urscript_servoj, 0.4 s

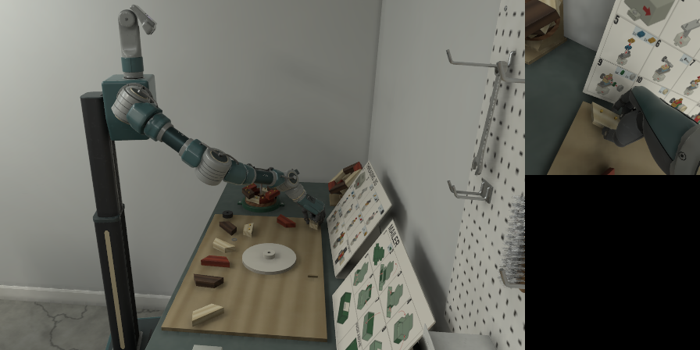R joints 55 24 -75 54 31 -42 73, 712 -138 891, 8 20 -98, 94 -34 1, 16, tips 15 24 124, 15 67 125, 6 43 71, -10 40 63, -21 39 57. Torso joints 871. Base. Camera 328 -1614 1648, 11 93 -35, 99 -12 0
servoj([0.9530, 0.4256, -1.3119, 0.9490, 0.5463, -0.7281, 1.2758])
rq_move(211)
set_thumb([0.015, 0.024, 0.124])
set_index([0.015, 0.067, 0.125])
set_middle([0.006, 0.043, 0.071])
set_ring([-0.010, 0.040, 0.063])
set_little([-0.021, 0.039, 0.057])
set_torso([0.871])
set_base([0.000, 0.000, 0.0000])

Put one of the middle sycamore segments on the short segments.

servoj([0.9965, 0.4773, -1.3457, 1.0597, 0.5951, -0.7739, 1.2638])
rq_move(251)
set_thumb([0.016, 0.041, 0.120])
set_index([0.017, 0.053, 0.121])
set_middle([0.006, 0.043, 0.066])
set_ring([-0.010, 0.040, 0.059])
set_little([-0.021, 0.040, 0.053])
set_base([0.000, 0.000, -0.0001])
